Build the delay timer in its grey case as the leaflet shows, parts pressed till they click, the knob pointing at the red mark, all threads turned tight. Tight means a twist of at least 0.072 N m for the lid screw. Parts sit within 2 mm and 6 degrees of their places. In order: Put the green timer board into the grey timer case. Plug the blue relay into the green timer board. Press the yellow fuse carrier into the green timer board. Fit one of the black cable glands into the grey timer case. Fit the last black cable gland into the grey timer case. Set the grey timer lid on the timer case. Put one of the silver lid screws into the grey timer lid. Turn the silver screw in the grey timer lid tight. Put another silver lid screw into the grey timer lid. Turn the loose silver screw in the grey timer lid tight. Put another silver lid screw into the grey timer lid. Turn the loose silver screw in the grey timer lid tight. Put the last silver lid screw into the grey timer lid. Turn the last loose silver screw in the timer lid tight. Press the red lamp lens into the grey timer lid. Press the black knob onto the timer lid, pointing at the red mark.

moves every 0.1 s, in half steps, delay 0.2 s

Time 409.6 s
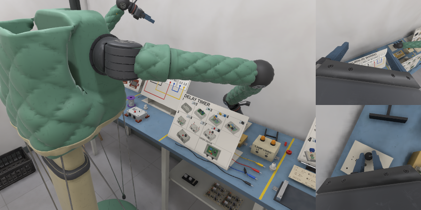C530 R647701544558582494489500401022e600575447 L493548634583550523522509403110e361610635

R462402510500474500500e508446473
R458390511500472500500e506444468
R455392511500470500500e505448467
R457392513500470500500e504446469
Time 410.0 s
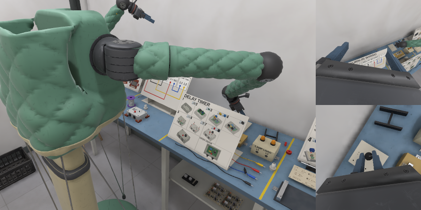C530 R641683545558581503505500400022e602562438 L493548633583550523522509403110e360610635

R458396511500470500500e501452469
R458392514500472500500e500452470
R455396511499472502500e498454472
R450400512499470502500e497458476
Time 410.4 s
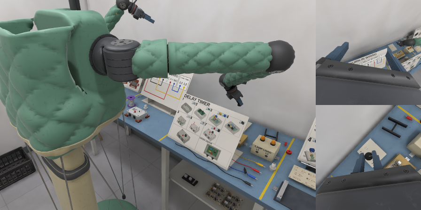C530 R632661548556581516527500404022e603550428 L493547633583550523522509403110e361610635

R444406512500470500500e496460480
R439420515500472500500e496466489
R432430517500472500500e497468495
R425440519500470500500e497476503
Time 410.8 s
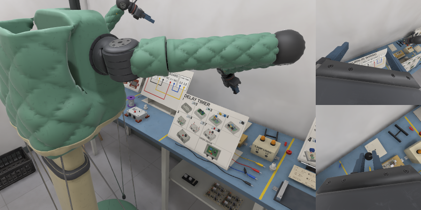C530 R622641551552581527546500411022e602541420 L493548633583550523522509403110e361610635

R418450518500470500500e498482509
R411462520500472500500e500484516
R401470522500470500500e500486524
R395482522500470503500e501494533
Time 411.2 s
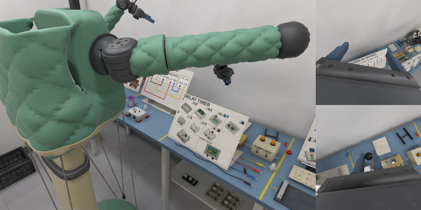C530 R605629555545581537564500424022e601536419 L493548633583550523522509403110e361610635

R391490524500472503500e501494541
R387496523500472500500e502496549
R387498523500470500500e501496554
R385498524500470500500e500498561
